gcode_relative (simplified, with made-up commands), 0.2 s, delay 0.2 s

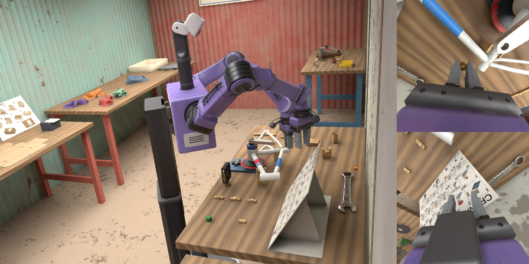R 471 -280 282, 0 0 -100, 90 43 0, 39. L 518 20 143, 1 -1 -100, -10 100 -1, 16. Base. Camera -73 -1657 933, 8 93 -35, 98 -13 -13

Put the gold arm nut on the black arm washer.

T2 G91 G1 X-35.9 Y26.0 Z12.8 A0.1 B0.2 C15.0 S0.4
